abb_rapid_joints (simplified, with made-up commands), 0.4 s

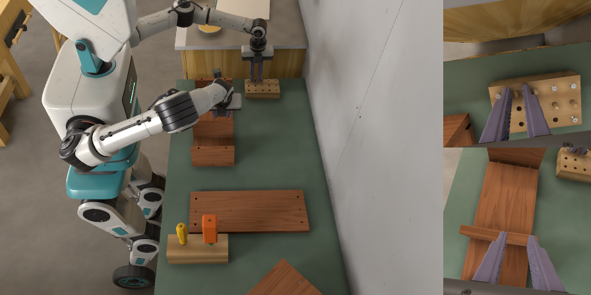R joints 122 5 -128 97 -39 32 148, 424 102 163, 0 46 -89, 100 0 1, 34. L joints 84 45 -96 54 -88 79 99, 578 421 55, 1 1 -100, 100 0 1, 19. Torso joints 368. Base. Camera 420 -864 1180, 0 62 -78, 100 -1 -1
T_ROB_R: MoveAbsJ [122.1,5.1,-128.1,96.7,-39.3,32.1,147.6], v10, fine, tool0;
T_ROB_R: g_MoveTo 33.7;
T_ROB_L: MoveAbsJ [84.2,45.1,-95.8,54.3,-87.9,79.1,99.2], v10, fine, tool0;
T_ROB_L: g_MoveTo 18.5;
Set_torso [368.3];
Set_base [0.0,0.0,0.0];

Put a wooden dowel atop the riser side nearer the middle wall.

T_ROB_L: MoveAbsJ [83.9,44.9,-95.9,54.1,-88.0,78.9,99.1], v10, fine, tool0;
T_ROB_L: g_MoveTo 0.0;
